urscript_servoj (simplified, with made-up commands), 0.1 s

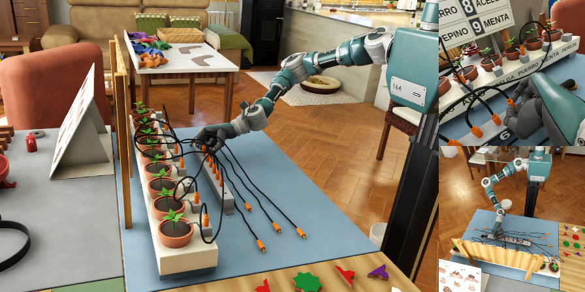R joints 45 57 -75 95 -12 -39 155, 645 -245 858, 63 50 -59, 67 -74 8, 2, tips 18 35 106, 18 57 107, 7 45 62, -10 43 55, -22 42 50. Torso joints 716. Base. Camera 998 841 1414, -32 -85 -42, -94 33 5
servoj([0.7835, 1.0035, -1.3081, 1.6547, -0.2118, -0.6736, 2.7122])
rq_move(251)
set_thumb([0.018, 0.035, 0.106])
set_index([0.018, 0.057, 0.107])
set_middle([0.007, 0.045, 0.062])
set_ring([-0.010, 0.043, 0.055])
set_little([-0.022, 0.042, 0.050])
set_torso([0.716])
set_base([0.000, 0.000, 0.0000])

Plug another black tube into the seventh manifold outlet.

servoj([0.7408, 0.9974, -1.2601, 1.6480, -0.2181, -0.6643, 2.6919])
rq_move(253)
set_thumb([0.019, 0.044, 0.101])
set_index([0.020, 0.050, 0.104])
set_middle([0.007, 0.045, 0.063])
set_base([0.000, 0.000, 0.0001])
